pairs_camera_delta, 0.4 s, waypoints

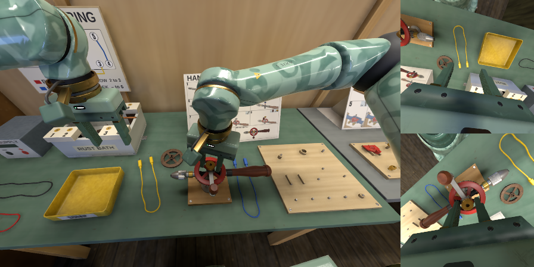R 28 86 382, -1 72 70, -95 -22 22, 34. L -213 15 334, 0 72 69, -100 3 -4, 60. Base. Head -12 44. Camera 476, 0 -72 -70

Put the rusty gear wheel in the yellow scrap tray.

R: position x=+0 y=+0 z=+0 rotation rx=+0.0 ry=-35.0 rz=-33.9 | L: position x=+0 y=+0 z=+0 | base forward=+0 left=+0 turn_left=+0.0 | head pan=+0.1 tilt=+0.0
